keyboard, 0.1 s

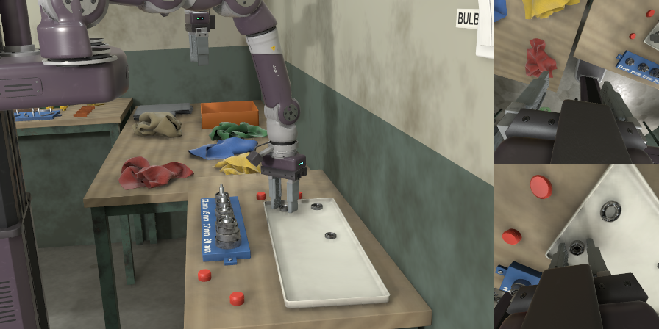R 70 456 1217, 0 100 0, 78 0 -63, 36. L -133 141 1511, 0 100 1, 27 0 -96, 94. Base. Camera 473, -1 28 96, 100 4 0

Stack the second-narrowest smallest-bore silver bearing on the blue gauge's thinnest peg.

R> x21
